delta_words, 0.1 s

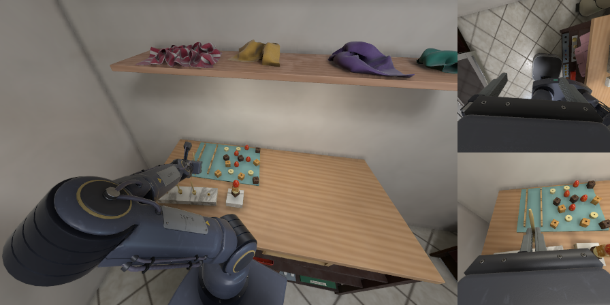R -165 532 488, 3 65 76, 99 6 -9, 5. L -466 292 -130, 0 100 0, 44 0 90, 110. Base. Head -64 43. Camera 1576, 0 69 73, 100 0 0

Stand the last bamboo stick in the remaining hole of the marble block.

R left 3 up 9 near 31 tipaway 4 ccw 4 tipright 3 close 5 L right 0 tipaway 0 B500500500
